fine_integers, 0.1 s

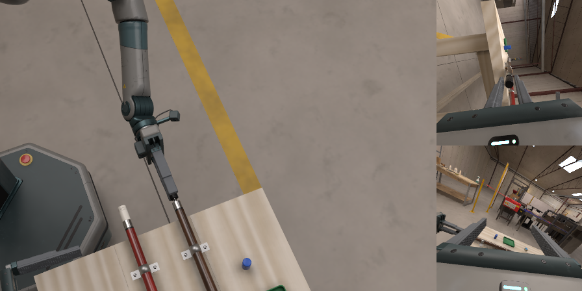R 548 -214 314, 74 67 -7, 65 -68 33, 128. L 574 106 17, 71 -70 1, 2 3 100, 29. Camera 845 -339 1444, -14 39 -91, 92 38 2
54826,-21428,31384,-18224,-10874,-19357,12800,57366,10563,1650,14622,6391,5938,2923

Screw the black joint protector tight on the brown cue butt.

54814,-21440,31392,-18216,-10883,-19369,12800,57375,10514,1677,11599,10589,841,2923
